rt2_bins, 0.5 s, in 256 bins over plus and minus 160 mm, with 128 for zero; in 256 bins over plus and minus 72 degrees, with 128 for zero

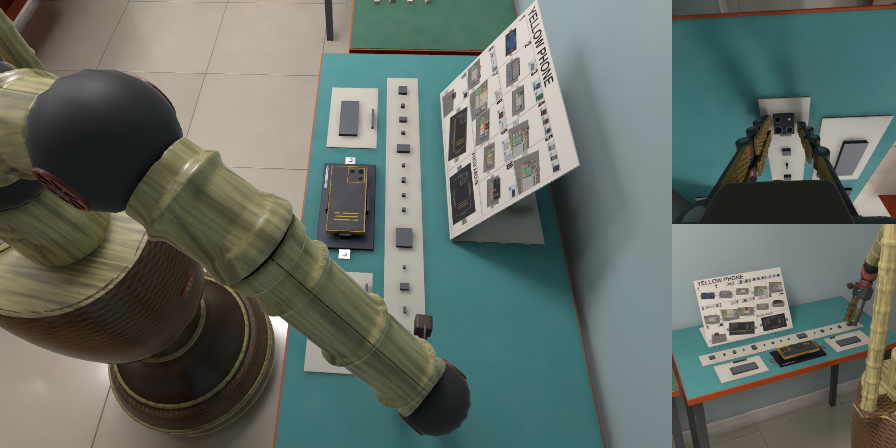R 675 -112 32, -3 29 -96, -99 -13 0, 43. Base. Camera 612 -294 835, -13 49 -86, 98 19 -3

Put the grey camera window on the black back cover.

0 128 128 128 128 128 128 200 128 128 128
